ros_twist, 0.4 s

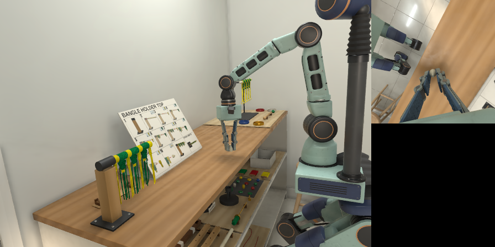R 380 87 63, -3 8 -100, 73 68 3, 19. Base. Camera -22 1160 423, 49 -85 -21, -87 -49 -8

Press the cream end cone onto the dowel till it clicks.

twist: {linear: {x: 0.040, y: 0.168, z: 0.098}, angular: {x: 0.89, y: 0.37, z: -0.37}}
gripper: {position: 0.000}
cmd_vel: {linear: {x: 0.000, y: 0.000}, angular: {z: 0.000}}
